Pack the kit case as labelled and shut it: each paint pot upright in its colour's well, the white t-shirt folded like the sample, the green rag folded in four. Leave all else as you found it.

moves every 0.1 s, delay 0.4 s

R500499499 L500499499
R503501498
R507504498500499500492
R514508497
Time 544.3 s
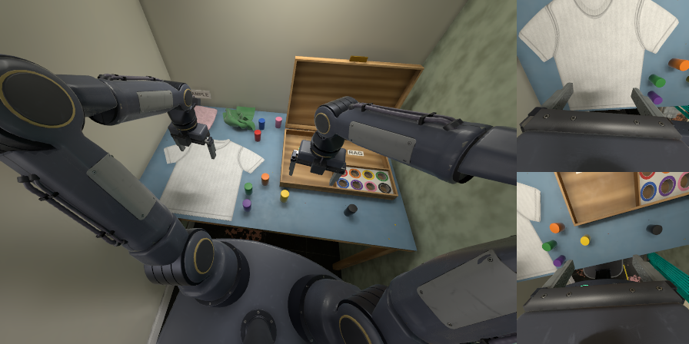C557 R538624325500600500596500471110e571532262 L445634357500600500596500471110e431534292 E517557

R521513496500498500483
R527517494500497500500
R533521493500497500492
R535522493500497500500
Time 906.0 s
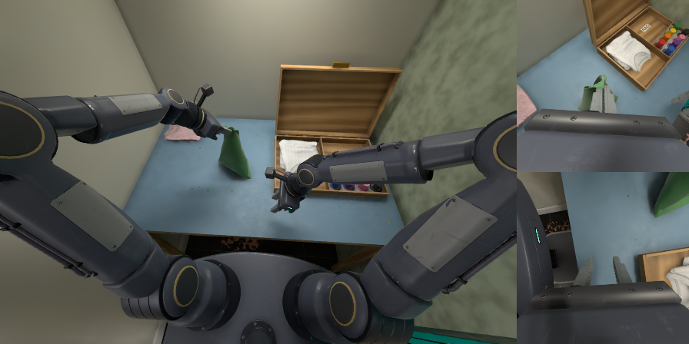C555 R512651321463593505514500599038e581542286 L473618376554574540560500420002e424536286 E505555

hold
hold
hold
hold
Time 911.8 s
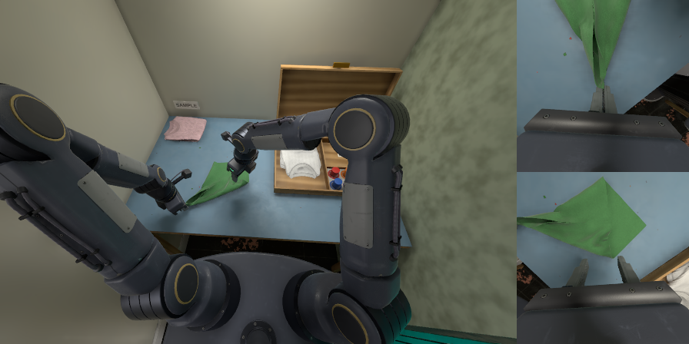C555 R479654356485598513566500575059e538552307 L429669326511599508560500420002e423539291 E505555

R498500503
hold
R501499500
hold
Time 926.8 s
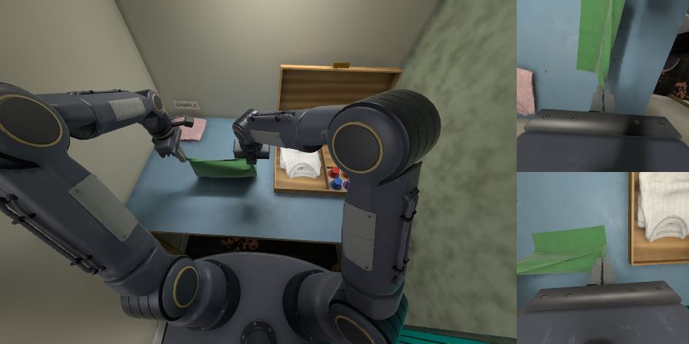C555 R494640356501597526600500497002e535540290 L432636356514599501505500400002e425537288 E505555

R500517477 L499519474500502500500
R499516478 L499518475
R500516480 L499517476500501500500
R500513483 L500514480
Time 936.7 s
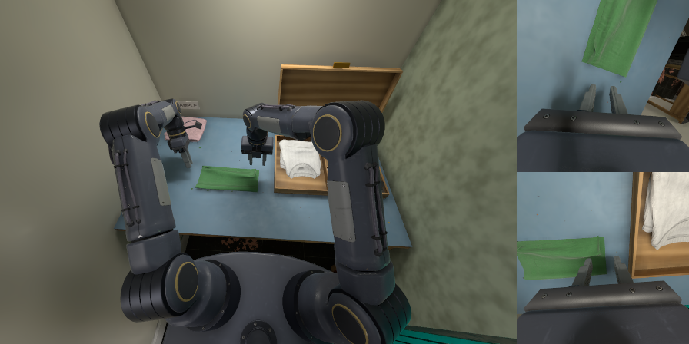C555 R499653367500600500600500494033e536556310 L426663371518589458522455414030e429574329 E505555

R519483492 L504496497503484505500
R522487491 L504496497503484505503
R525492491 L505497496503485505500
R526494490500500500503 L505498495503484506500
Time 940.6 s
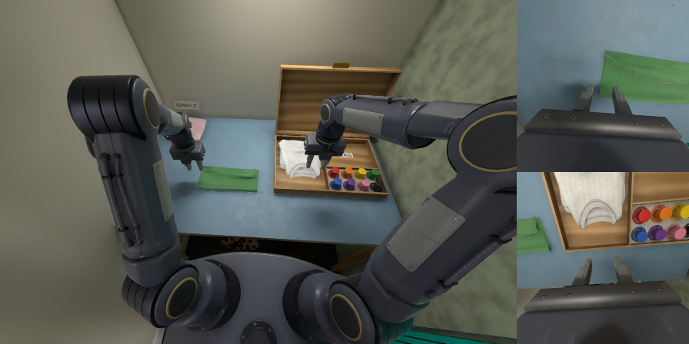C555 R548633349500600500600500494041e568536283 L435659364500600500600500497036e447545309 E505555

L501518498500494498500
L501512498500496499500
L501507498
L501503499500499500500
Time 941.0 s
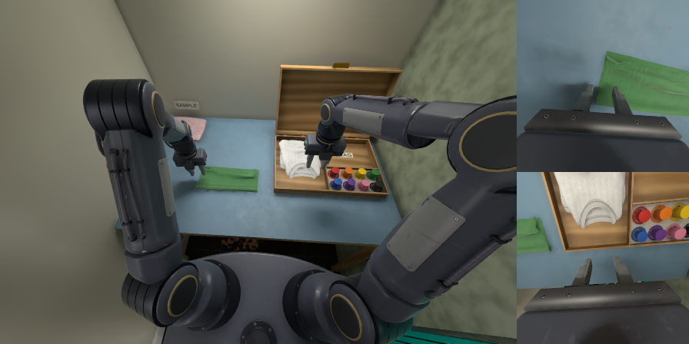C555 R548633349500600500600500494041e568536283 L436668364504600500600496506036e446549314 E505555

hold
hold
hold
L500500500
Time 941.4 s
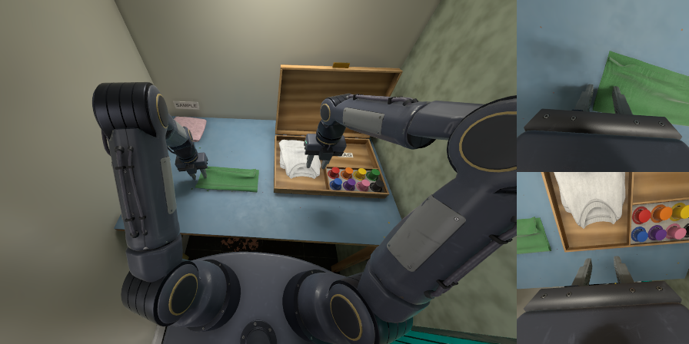C555 R548633349500600500600500494041e568536283 L436673363505600500599495511036e445552317 E505555

L500501500
L500502499
L500502499
L500503499
L500503499
L500502499
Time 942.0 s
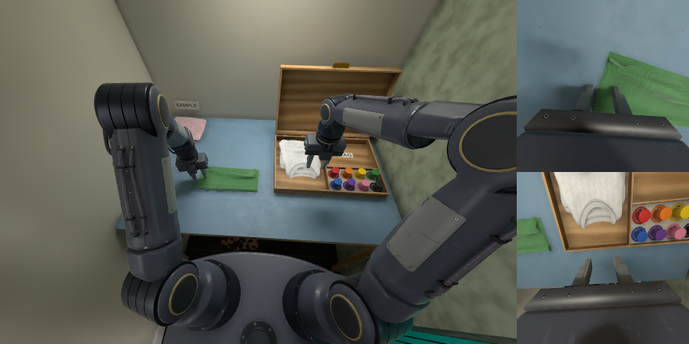C555 R548633349500600500600500494041e568536283 L436674364505600500599495511036e445553318 E505555

L500502499
L500502499
L500503499
L501503499500500500494
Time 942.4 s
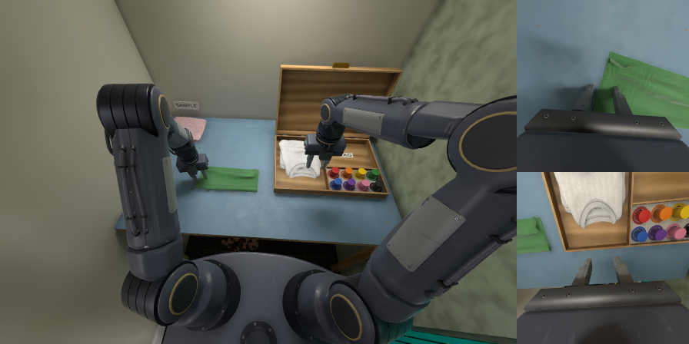C555 R548633349500600500600500494041e568536283 L436675364505600500599495511036e445554319 E505555

L502502499
L504502499500500499492
L504502498500500499493
L504502498500500500492
L503502498500500500492
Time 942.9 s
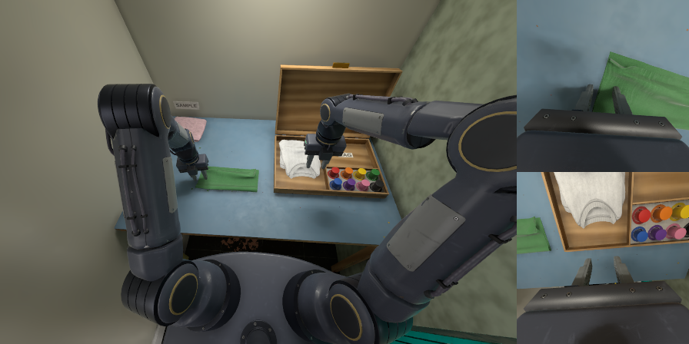C555 R548633349500600500600500494041e568536283 L436675364504600500599496512035e445554319 E505555

L503502498
L503502498499500500495
L504502498
L504502498500500500496
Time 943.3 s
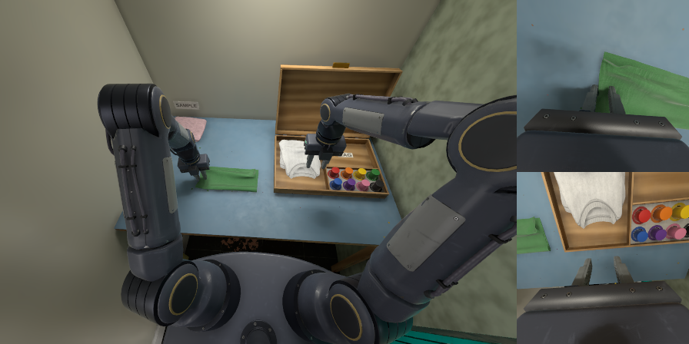C555 R548633349500600500600500494041e568536283 L438675364505600500599495511016e446553319 E505555

L505502498
L505502498500500500497
hold
hold
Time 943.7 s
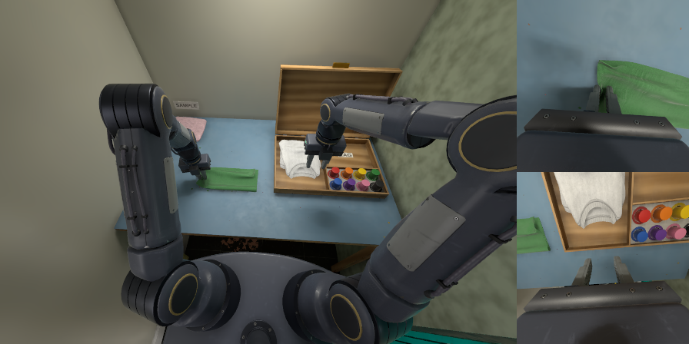C555 R548633349500600500600500494041e568536283 L439675364505600500599495511007e446553318 E505555

hold
L502502499499500500497
hold
hold
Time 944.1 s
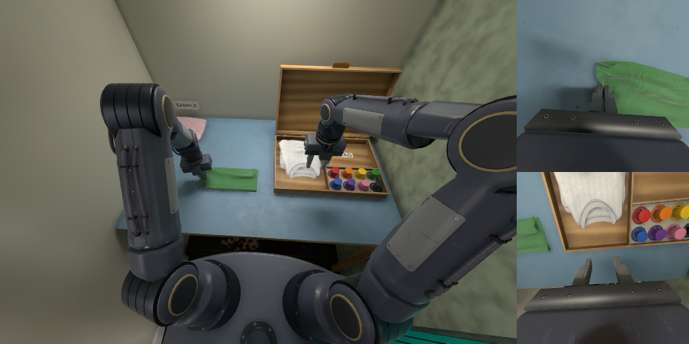C555 R548633349500600500600500494041e568536283 L440675364505600500599495511003e447553318 E505555

hold
L501500498
L502496498
L504490498
L506484499
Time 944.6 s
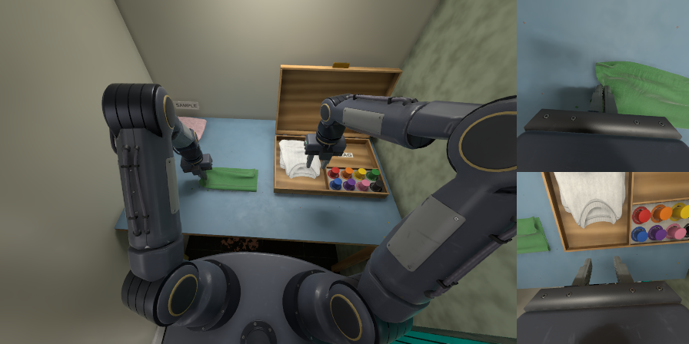C555 R548633349500600500600500494041e568536283 L440675364505600500599495512003e447553319 E505555

L508480499
L511478499
L514478498500500501500
L515480498501500503500
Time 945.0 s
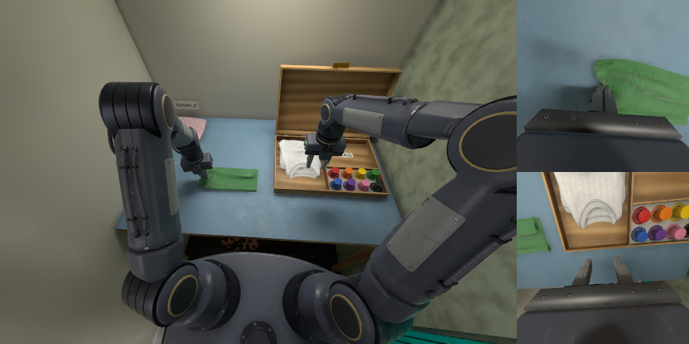C555 R548633349500600500600500494041e568536283 L442672363505600499599495511003e448551316 E505555

L516482498
L518483499500500502500
L519485498500500503500
L520487498500500504500
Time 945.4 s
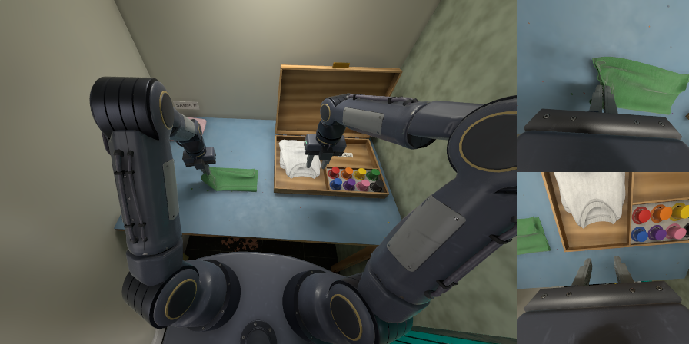C555 R548633349500600500600500494041e568536283 L446664363504600500599496512003e451547312 E505555

L522490498500500504500
L522492498500500504500
L521494498500501504500
L517496498500500504500
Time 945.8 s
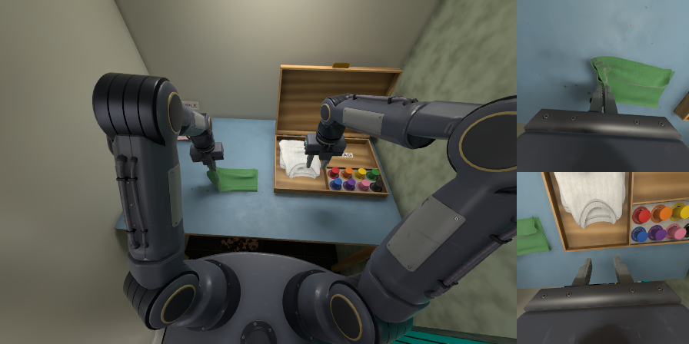C555 R548633349500600500600500494041e568536283 L455656362499600500599501511003e459543306 E505555

L512497499500500503500
L508498499
hold
hold
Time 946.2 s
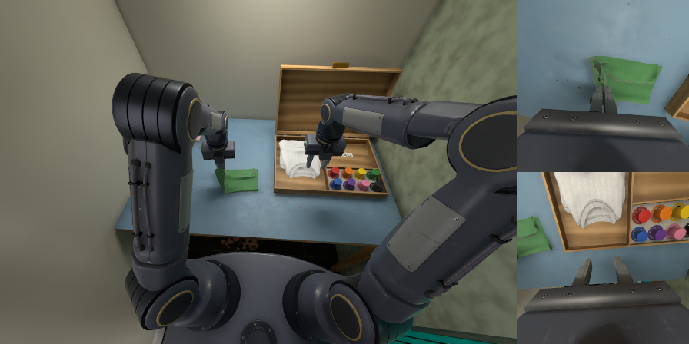C555 R548633349500600500600500494041e568536283 L463654362494600500599506511003e465542304 E505555

hold
hold
L502500499501499501500
L505501498
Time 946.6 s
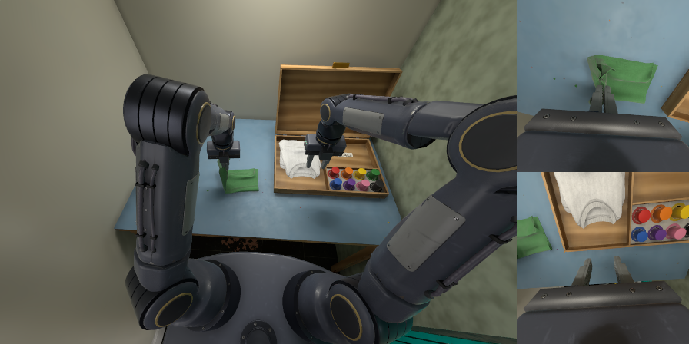C555 R548633349500600500600500494041e568536283 L466653362492600500599508511003e468543303 E505555

L509503496500498502500
L513504495500497502500
L517506494500497503500
L518507494500496503500
L519509495500496502500
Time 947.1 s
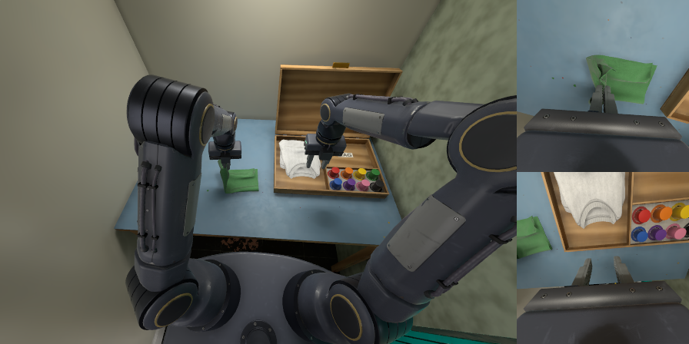C555 R548633349500600500600500494041e568536283 L468654362491600501599509512003e469543303 E505555

L519510496500497502500
L518511497500497501500e520511501
L518512498500497501500e519512502
L517512499
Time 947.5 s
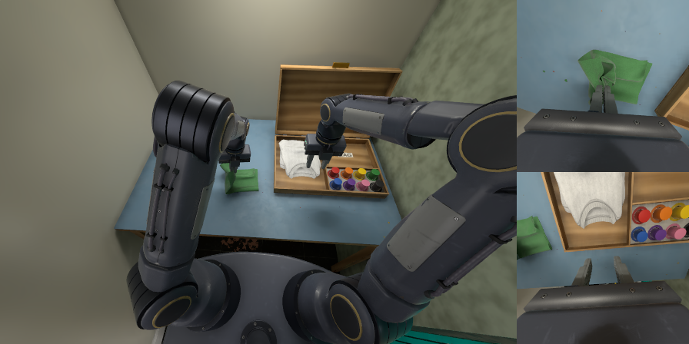C555 R548633349500600500600500494041e568536283 L476657359486599500597514518003e478546302 E505555

L517513499500498501500
L517513499
L517513498
L515512499501500501500
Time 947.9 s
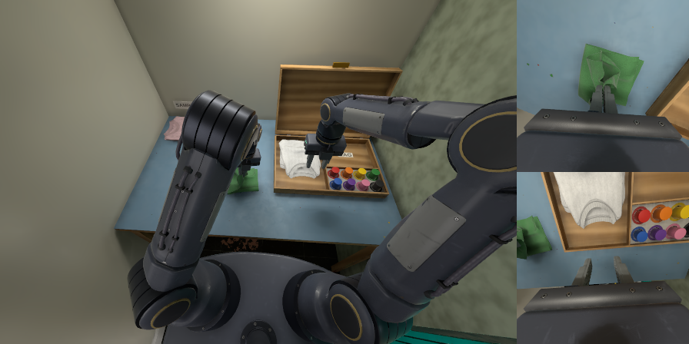C555 R548633349500600500600500494041e568536283 L483662359484599499596515522003e484549303 E505555

L513510500
L509507500
L505504499
R499499499 L502501499
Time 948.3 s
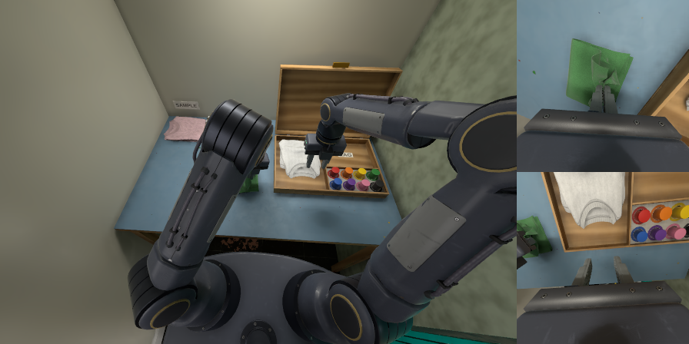C555 R548633349500600500600500494041e568536283 L491668358483599499596517523003e492555304 E505555

hold
hold
hold
hold
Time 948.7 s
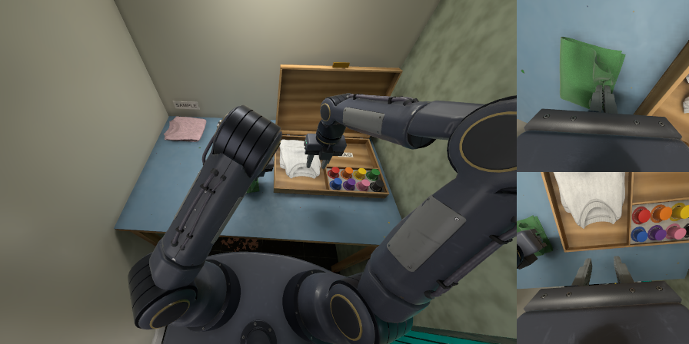C555 R548633349500600500600500494041e568536283 L494671359483598500596517523003e494557304 E505555

hold
L498500499
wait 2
L499499500
hold
L499499499500500500510
L500499499
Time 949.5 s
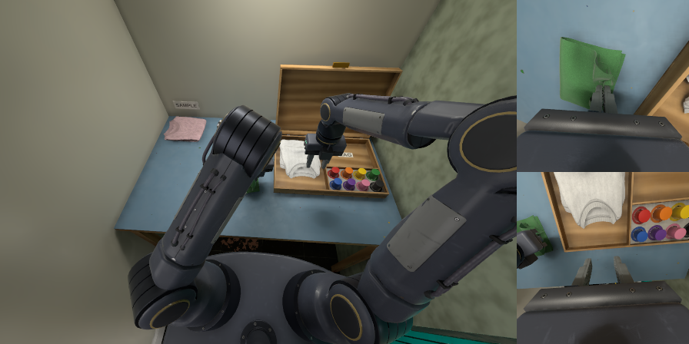C555 R548633349500600500600500494041e568536283 L494671359483599499596517523003e494557305 E505555

L500499500500500500519
L501499500
L502499499500500498500
L504499499500500496500
L505499500500500496500
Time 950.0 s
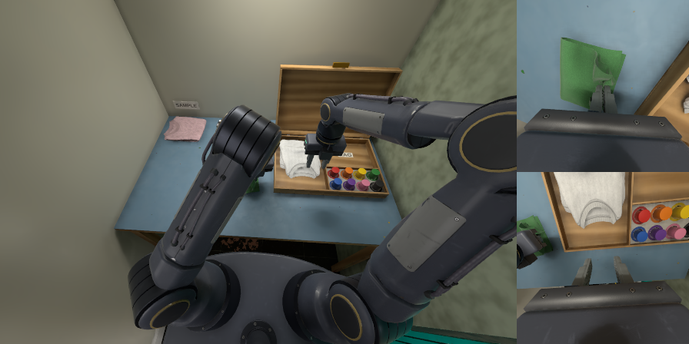C555 R548633349500600500600500494041e568536283 L494671359483599499596517523016e494557305 E505555

L506500500500500496500
L507500500500500495500
L508500499501500494500
L509500500501500493500
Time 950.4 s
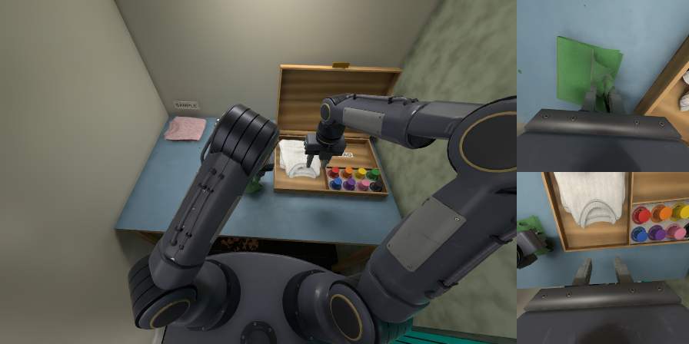C555 R548633349500600500600500494041e568536283 L495670359486599499596514523022e493556305 E505555

L510499500500500494500
L509497500500500495500
L506494499
L502489499501500498500
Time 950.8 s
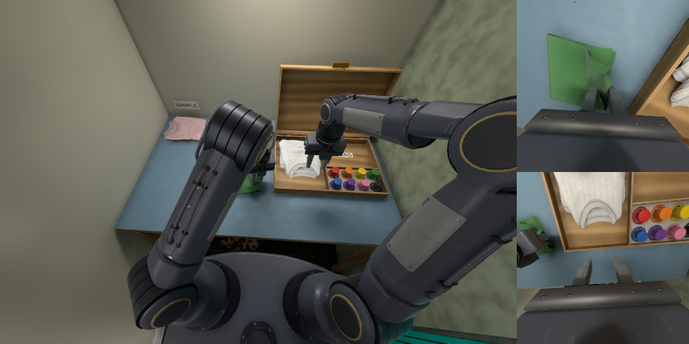C555 R548633349500600500600500494041e568536283 L498671359493600500597507523022e490555306 E505555

L501479500501500498500
L499470500500500497500
L493464498500500497500
L484463496500501498500
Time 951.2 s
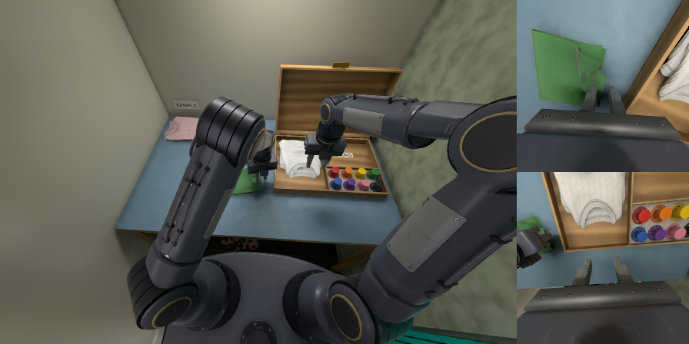C555 R548633349500600500600500494041e568536283 L502669359500600500597500523022e487553306 E505555

L472470494500503500500
L462478493500504501500
L458484492500504501500e478486490
L457485492500504502500e478488490
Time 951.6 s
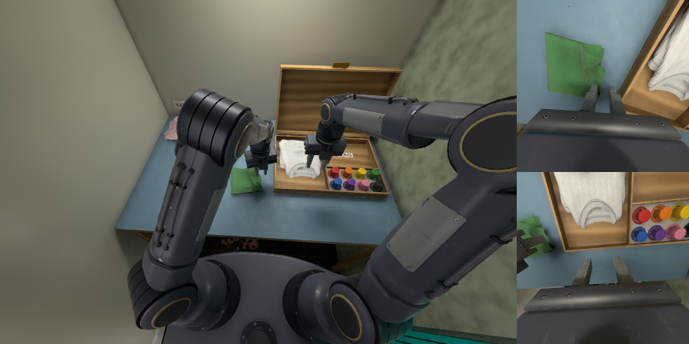C555 R548633349500600500600500494041e568536283 L501658359503600500597497523022e482548302 E505555

L457485492500504502500e476489490
R499500499 L457485492499504502500
R495500500500499500500 L456486493500504502500
R490501501500497500500 L456490493500505502500
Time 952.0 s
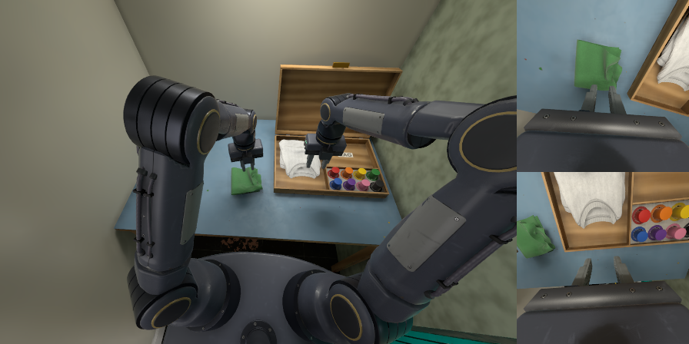C555 R548633349500600500600500494041e568536283 L484647356503600501598497517022e469538296 E505555

R482502504500495500500 L456495494500506501500
R473504506500494500500 L454498494500506500500
R465506507500492500500 L455499495500506500500
R461507508500491500500 L456499494500507501500
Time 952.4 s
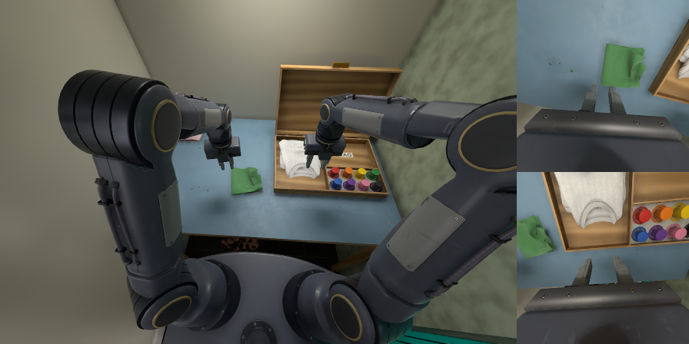C555 R547633349500600500600500495041e567537284 L466641354500600501599500511022e457534291 E505555

R460507508500491500500 L461499495500507501500
R460507509501491500500 L466499496500505500500
R461507509501491500500 L476499497500503500500
R461508509500491500500 L486499498500502501500
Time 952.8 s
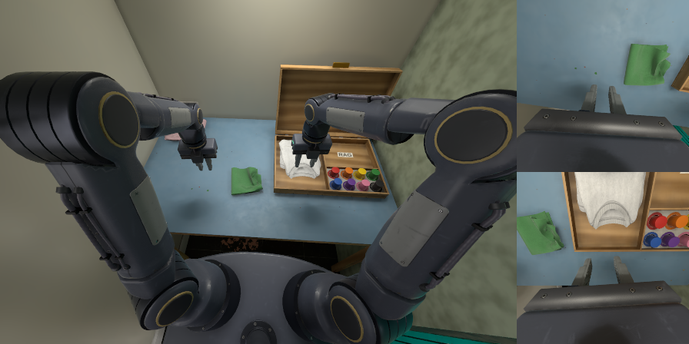C555 R534636352500600500600500506041e561539291 L447641351500600500600500502022e447533289 E505555

R464513508500492500500 L494499498
R467519507500494500500
R473522505 L500499499500500500500
R480523504501499501500
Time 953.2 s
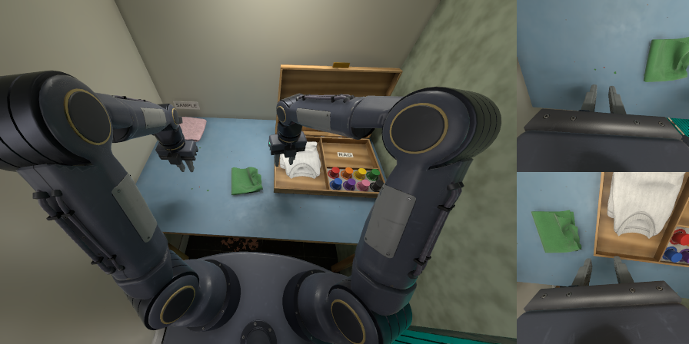C555 R519639356500600500598500518041e555542297 L434641350500600500600500495022e442533289 E505555

R488517502
R494510501
R498504500
hold
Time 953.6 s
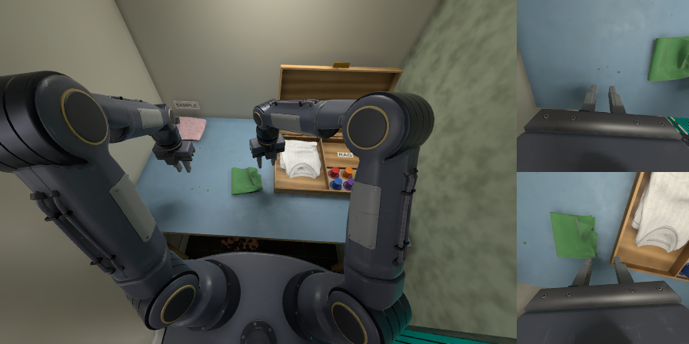C555 R504648359501600499596499526041e543550306 L433641350500600500600500494022e441533288 E505555

hold
hold
hold
L501499499
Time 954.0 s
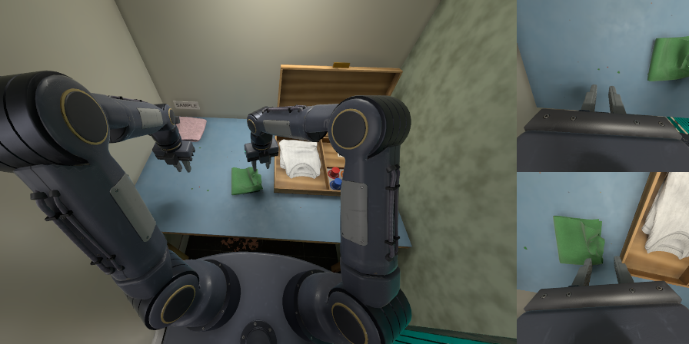C555 R501652360500600500596500527041e542551307 L433641350500600500600500494022e441533288 E505555

L502499499
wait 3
R497500498 L498500498
R492501498500500499500 L493500497
R483503498 L486501496
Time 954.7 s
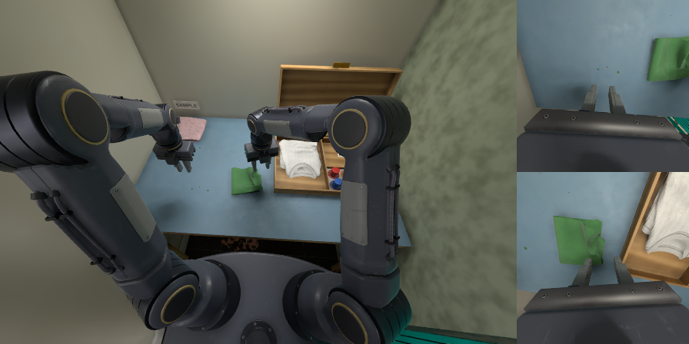C555 R501652360500600500596500527041e542551307 L433640350500600500600500494022e441533288 E505555

R475504498500501498500 L479502495
R468505497500502498500 L474503494
R464506496500502497500 L471503493
R465507497501501497500 L473502494
R466510497501501498500 L477502495
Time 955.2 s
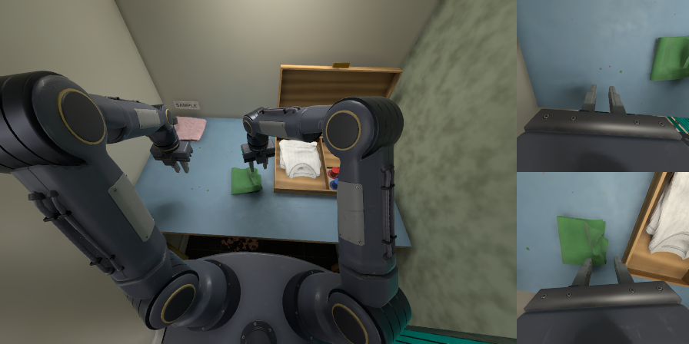C555 R497653360501600500596499527041e539553308 L430641349500600500600500494022e440534288 E505555

R470518496500501498500 L484501496e498502504
R477525496 L491500497
R487528498
R493528498 L499499498
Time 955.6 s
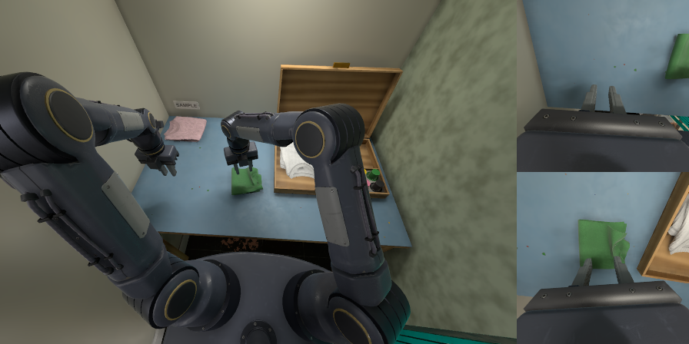C555 R483655359505600500597495524041e527558309 L418643347500600500600500494022e436534288 E505555

R497519499
R499512499
R500505499
hold
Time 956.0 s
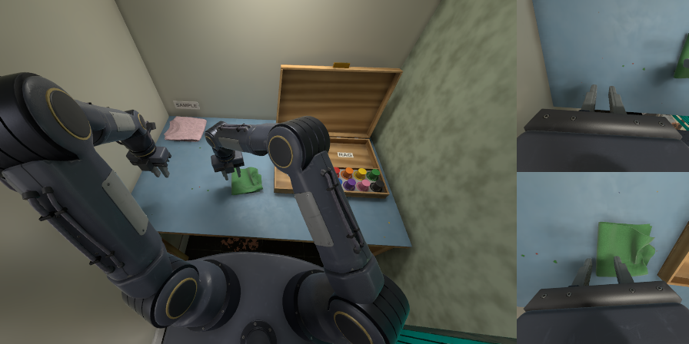C555 R472666358507600500597493524041e517567311 L413643346500600500600500494022e435535289 E505555

hold
hold
R501500499
R501501499
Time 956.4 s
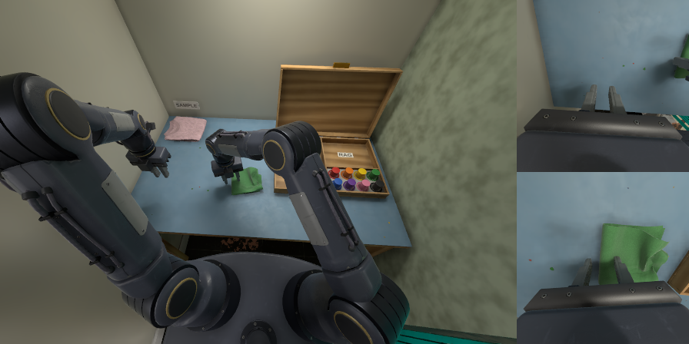C555 R471672358507600500597493523041e515570312 L413643346500600500600500494022e435535289 E505555

R501502499
R501502499
R501502499
R501503499
R501503499
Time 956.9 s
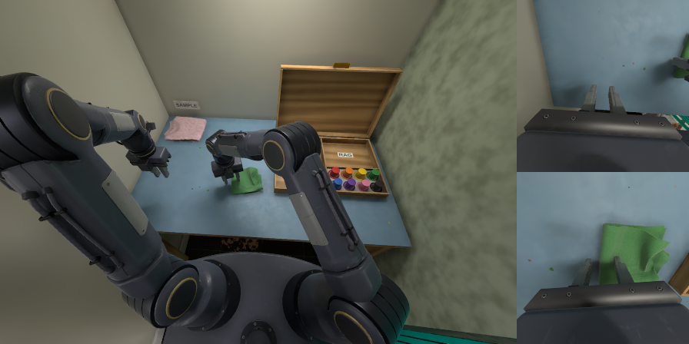C555 R471672358507600500597493524041e515570312 L413643346500600500600500494022e435535289 E505555

R501502500
R501502500
R501502499
R501503499
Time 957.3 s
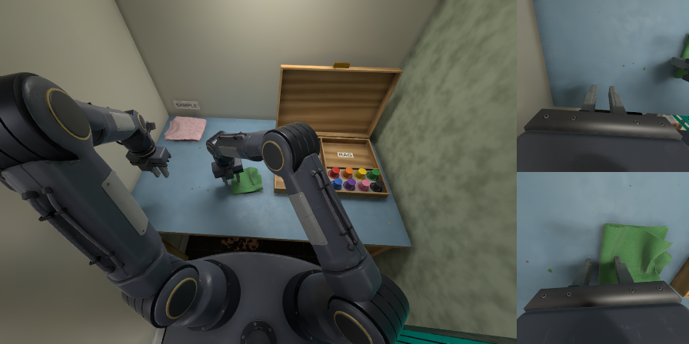C555 R471674358507600500597493524041e514571313 L413643346500600500600500494022e435535289 E505555

R501503499
R502503499500500500493
R503503499
R505502499500500500492
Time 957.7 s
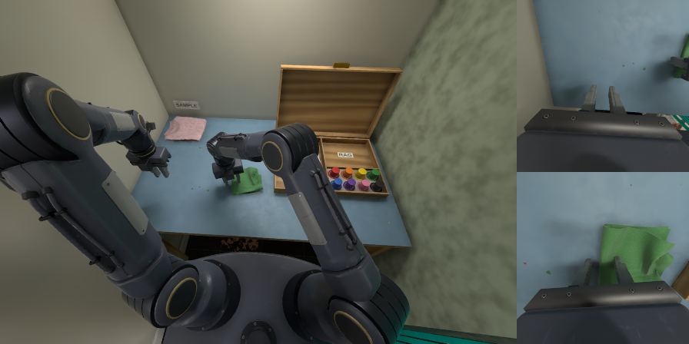C555 R472675358507600500597493524041e514572313 L413643346500600500600500494022e435535289 E505555

R506502499500500499492
R506502499500500500492
R505502499500500500492 L501499499
R505502499500500500492
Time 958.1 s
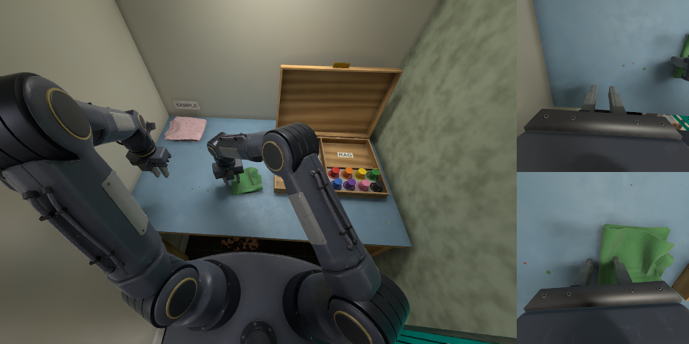C555 R472675358507600500597493524033e514572313 L413643346500600500600500494022e435535289 E505555

R505502498
R506502498500500500492
R506502499
R506503499499500500496
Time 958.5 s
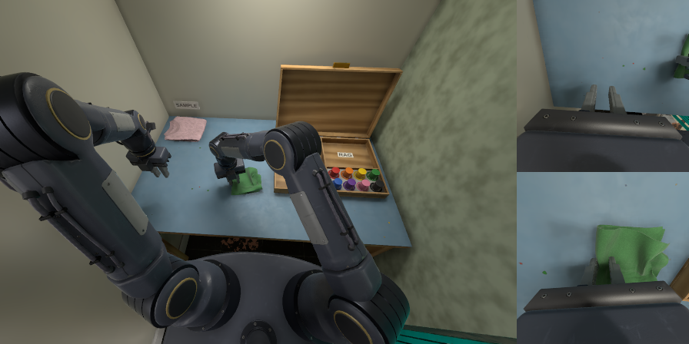C555 R473675358507600501597493524018e515571313 L413643346500600500600500494022e435535289 E505555

R506502499
R505502499500501500497
hold
R503502499500500499500
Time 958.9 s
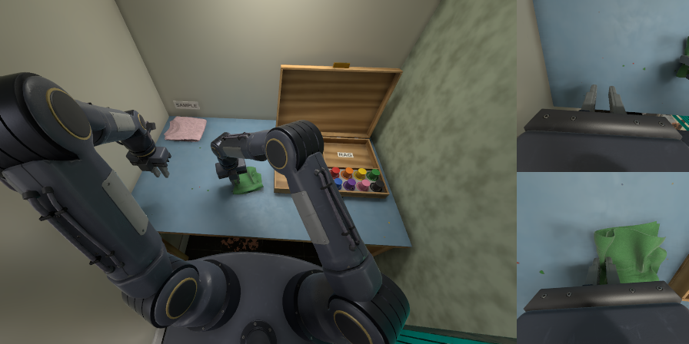C555 R475675358507600501597493524005e516570313 L413643346500600500600500494022e435535289 E505555

hold
hold
hold
R502499499
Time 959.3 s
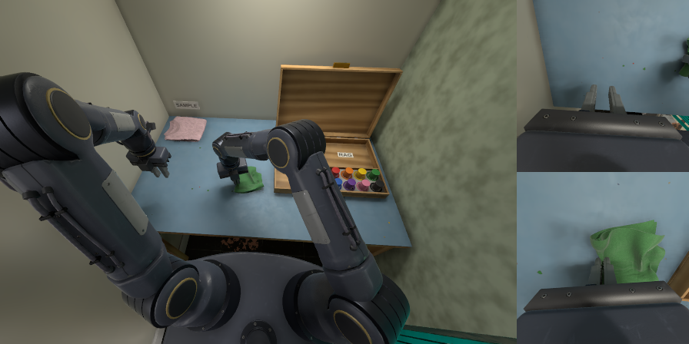C555 R476675358506600501597494523003e517570313 L413643346500600500600500494022e435535289 E505555

R503495499
R503486499500501501500
R502477499
R502471499500501501500
R503467499500501501500
R504466500500502502500
